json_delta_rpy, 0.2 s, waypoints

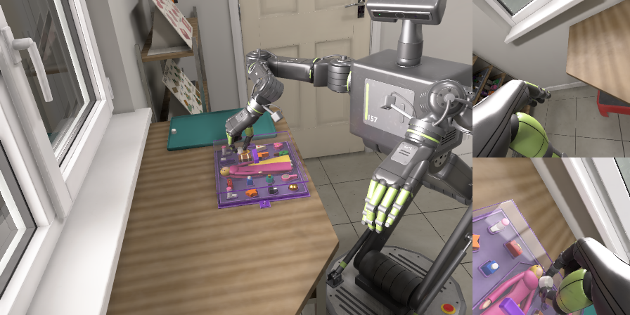R 395 -326 112, -7 -25 -97, 96 -27 0, 6, tips 15 32 124, 16 61 125, 6 45 63, -10 42 56, -22 42 51. L 454 288 241, 0 0 -100, -100 0 0, 96, tips 15 12 123, 21 -106 124, 4 -106 125, -13 -107 122, -28 -104 102. Base. Camera 1033 702 762, -45 -75 -49, -82 56 -11

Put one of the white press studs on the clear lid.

{"right": {"position": {"x": 38.9, "y": 160.6, "z": -9.3}, "rotation": {"roll": 0.4, "pitch": 0.0, "yaw": 0.7}, "grip": 0.00, "thumb": {"thumb_x": 0.5, "thumb_y": 8.1, "thumb_z": -2.5}, "index": {"index_x": 0.8, "index_y": -8.8, "index_z": -3.0}, "middle": {"middle_x": 0.0, "middle_y": -0.5, "middle_z": 0.5}, "ring": {"ring_x": -0.5, "ring_y": -0.5, "ring_z": 0.6}, "little": {"little_x": 0.3, "little_y": 0.0, "little_z": 0.0}}, "left": {"position": {"x": 0.6, "y": 1.1, "z": -0.3}, "rotation": {"roll": -0.1, "pitch": -0.1, "yaw": 0.0}}, "base": {"forward": 0.0, "left": -0.1, "turn_left": 0.0}}
